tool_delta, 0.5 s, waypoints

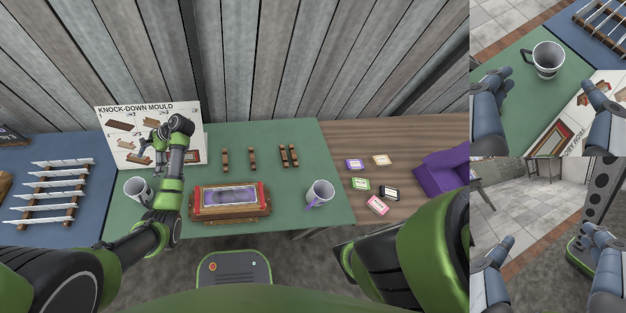R 586 756 -73, -56 34 -75, -80 0 60, 107, tips 0 -63 145, 12 61 147, -12 61 147. L -353 700 385, -50 70 -52, -72 1 70, 108, tips 0 63 145, 12 -62 147, -12 -61 147. Base. Camera 1704, 0 86 51, 100 0 0

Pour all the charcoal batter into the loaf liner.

done
